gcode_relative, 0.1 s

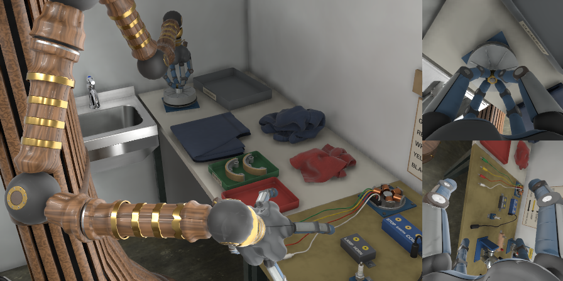R 461 -478 206, 48 55 -68, 88 -31 37, 195, tips 0 -110 179, 109 0 179, 0 109 179, -109 0 179. L 329 749 97, 0 0 -100, 95 30 0, 20, tips 0 19 177, 21 1 179, 1 -20 179, -21 0 179. Base. Camera 218 -1336 962, 10 87 -49, 99 -14 -5

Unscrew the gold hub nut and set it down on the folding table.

T2 G91 G1 X0.0 Y0.0 Z0.0 A0.0 B0.0 C0.0 S4.6
T2 M100 (thumb) 0.0 3.0 2.2
T2 M100 (index) 3.6 0.1 3.1
T2 M100 (middle) 0.0 -3.9 3.0
T2 M100 (ring) -3.2 0.2 3.4
